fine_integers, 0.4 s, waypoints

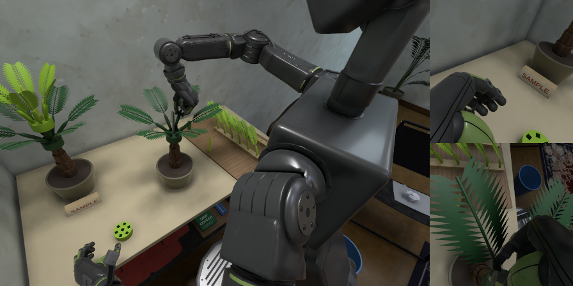R 482 -42 320, 29 20 -93, -72 -60 -35, 0, tips 16 36 124, 16 58 125, 7 45 63, -10 43 56, -22 41 51. L 393 375 87, 52 -63 -58, -77 -64 0, 58, tips 15 -11 124, 21 -83 126, 4 -83 125, -13 -84 122, -28 -85 109. Base. Camera 28 416 745, 40 -64 -66, -80 -60 9
48221,-4151,31987,-25506,11950,-2606,0,1561,3640,12409,1588,5801,12470,674,4472,6274,-1034,4288,5627,-2191,4143,5120,39328,37470,8652,22557,-10581,11700,5760,1497,-1052,12444,2139,-8316,12552,421,-8307,12516,-1255,-8356,12163,-2771,-8517,10920,0,0,0

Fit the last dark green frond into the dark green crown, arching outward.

48131,-3893,31568,-25512,11923,-2589,0,1619,4941,11996,1780,4547,12042,668,4424,6340,-1047,4317,5611,-2124,4065,5191,39332,37483,8649,22557,-10580,11695,5803,1512,-1048,12441,2162,-8324,12521,425,-8290,12513,-1236,-8357,12120,-2769,-8521,10918,-7,7,3
